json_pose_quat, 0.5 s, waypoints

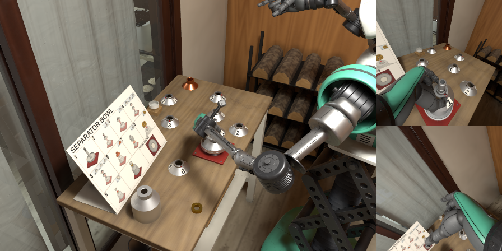R 456 -56 1343, 50 80 -33, 84 -54 -5, 72, tips 15 -12 123, 15 105 124, 6 44 75, -10 40 66, -21 39 60. L 490 213 930, -15 -64 -76, -98 22 1, 23, tips 15 -21 124, 16 -73 125, 6 -44 66, -10 -42 59, -21 -41 53. Base. Camera -147 1136 1846, 50 -60 -63, -77 -63 -2
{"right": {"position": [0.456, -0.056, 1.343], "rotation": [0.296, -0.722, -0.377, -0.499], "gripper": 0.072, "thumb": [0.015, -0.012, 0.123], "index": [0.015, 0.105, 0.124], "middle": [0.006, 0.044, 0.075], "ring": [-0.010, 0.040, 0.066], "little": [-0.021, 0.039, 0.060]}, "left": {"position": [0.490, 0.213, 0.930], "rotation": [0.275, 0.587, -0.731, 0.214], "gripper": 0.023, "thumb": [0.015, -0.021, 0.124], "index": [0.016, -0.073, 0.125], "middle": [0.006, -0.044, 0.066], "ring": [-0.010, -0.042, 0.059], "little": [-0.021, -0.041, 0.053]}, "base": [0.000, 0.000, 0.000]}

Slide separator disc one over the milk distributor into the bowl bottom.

{"right": {"position": [0.456, -0.055, 1.343], "gripper": 0.071, "index": [0.016, 0.106, 0.124], "middle": [0.006, 0.043, 0.075], "ring": [-0.010, 0.041, 0.066], "little": [-0.021, 0.039, 0.059]}, "left": {"position": [0.490, 0.213, 0.881], "rotation": [0.274, 0.588, -0.730, 0.214], "gripper": 0.008, "thumb": [0.015, -0.026, 0.123], "index": [0.016, -0.068, 0.124], "middle": [0.007, -0.044, 0.066], "ring": [-0.010, -0.042, 0.058]}}
